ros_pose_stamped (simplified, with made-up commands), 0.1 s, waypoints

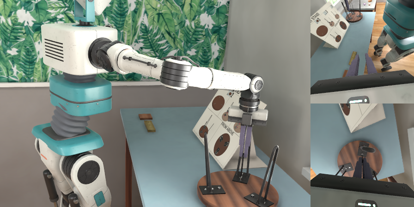R 360 -616 136, 0 0 -100, 53 -85 0, 4. L 387 204 288, -13 -70 -71, -98 18 0, 24. Base. Camera -637 -1308 666, 61 74 -29, 77 -63 3
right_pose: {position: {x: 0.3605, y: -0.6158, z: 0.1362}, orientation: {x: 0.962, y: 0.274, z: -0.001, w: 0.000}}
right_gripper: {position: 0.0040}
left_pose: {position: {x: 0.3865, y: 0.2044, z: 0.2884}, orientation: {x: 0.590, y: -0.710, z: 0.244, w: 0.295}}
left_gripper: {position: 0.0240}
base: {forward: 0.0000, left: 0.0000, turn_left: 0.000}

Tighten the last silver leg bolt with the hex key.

right_pose: {position: {x: 0.3604, y: -0.6157, z: 0.1352}, orientation: {x: 0.869, y: 0.494, z: -0.001, w: 0.000}}
right_gripper: {position: 0.0003}
left_pose: {position: {x: 0.3861, y: 0.2044, z: 0.2881}, orientation: {x: 0.591, y: -0.711, z: 0.242, w: 0.295}}
base: {forward: 0.0000, left: 0.0000, turn_left: -0.001}
